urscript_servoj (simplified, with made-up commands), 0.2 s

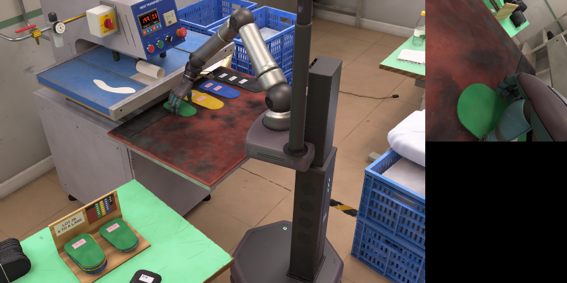R joints 33 50 15 84 34 55 -130, 573 -90 159, 16 -1 -99, 14 99 2, 87, tips 15 -11 123, 21 91 125, 4 91 125, -13 90 122, -28 86 109. Torso joints 722. Base. Camera -477 1481 1296, 41 -71 -58, -88 -47 -5
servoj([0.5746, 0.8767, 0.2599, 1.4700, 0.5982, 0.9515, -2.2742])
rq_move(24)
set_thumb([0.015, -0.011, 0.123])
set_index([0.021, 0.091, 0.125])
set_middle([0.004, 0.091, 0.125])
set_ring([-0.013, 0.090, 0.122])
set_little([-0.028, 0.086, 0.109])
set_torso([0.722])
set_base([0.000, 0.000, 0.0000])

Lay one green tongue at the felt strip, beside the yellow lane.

servoj([0.5735, 0.8781, 0.2611, 1.4720, 0.5993, 0.9452, -2.2757])
rq_move(63)
set_thumb([0.015, -0.005, 0.125])
set_index([0.021, 0.089, 0.125])
set_middle([0.004, 0.088, 0.125])
set_ring([-0.012, 0.090, 0.122])
